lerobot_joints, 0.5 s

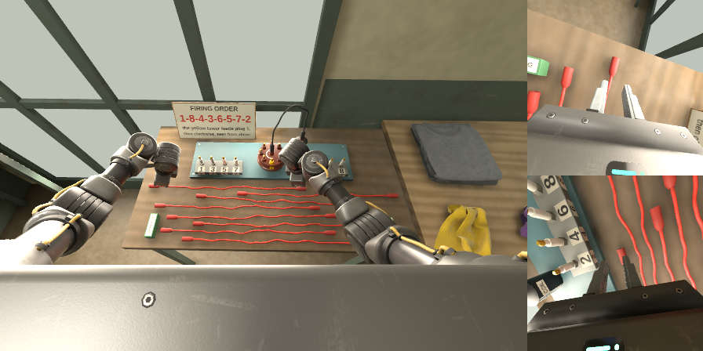R joints 25 2 -32 70 -19 -95 -33, 530 -152 62, 7 -28 -96, -98 16 -12, 27. L joints 34 26 -38 63 -67 -78 0, 536 399 62, 10 47 -88, 99 1 13, 27. Torso joints 919. Base. Head 0 60. Camera 117 0 818, 50 0 -87, 0 -100 0
{"right_j1.pos": 25.2, "right_j2.pos": 2.0, "right_j3.pos": -31.9, "right_j4.pos": 70.2, "right_j5.pos": -18.9, "right_j6.pos": -95.3, "right_j7.pos": -32.8, "right_grip.pos": 24, "left_j1.pos": 34.0, "left_j2.pos": 26.1, "left_j3.pos": -37.7, "left_j4.pos": 63.5, "left_j5.pos": -66.8, "left_j6.pos": -78.4, "left_j7.pos": 0.4, "left_grip.pos": 24, "t1.pos": 919.0, "forward.pos": 0.0, "left.pos": 0.0, "turn_left.pos": 0.0, "pan.pos": -0.1, "tilt.pos": 60.0}

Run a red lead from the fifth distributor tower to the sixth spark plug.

{"right_j1.pos": 27.9, "right_j2.pos": -0.3, "right_j3.pos": -32.5, "right_j4.pos": 62.3, "right_j5.pos": -21.8, "right_j6.pos": -97.7, "right_j7.pos": -37.5, "right_grip.pos": 24, "left_j1.pos": 38.4, "left_j2.pos": 27.1, "left_j3.pos": -46.8, "left_j4.pos": 54.3, "left_j5.pos": -61.4, "left_j6.pos": -76.5, "left_j7.pos": -8.8, "left_grip.pos": 24, "t1.pos": 919.0, "forward.pos": -0.1, "left.pos": 0.0, "turn_left.pos": 0.0, "pan.pos": 0.0, "tilt.pos": 60.0}
